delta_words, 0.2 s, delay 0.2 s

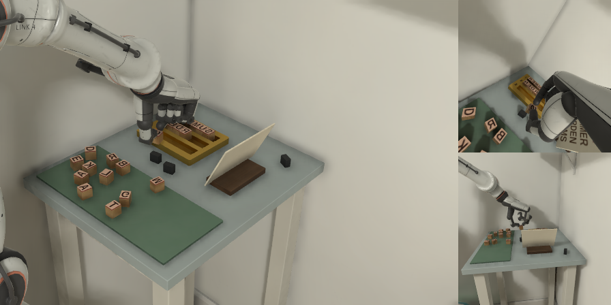R -113 692 1093, -3 99 10, 43 -8 90, 4, tips 25 48 155, 25 84 157, 9 64 89, -14 61 79, -31 60 72. Camera 769, 3 55 83, 100 -6 0

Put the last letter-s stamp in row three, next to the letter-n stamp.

R left 1 down 2 away 19 ccw 12 close 4t501504498i501496498m500500501r500500500l501499500
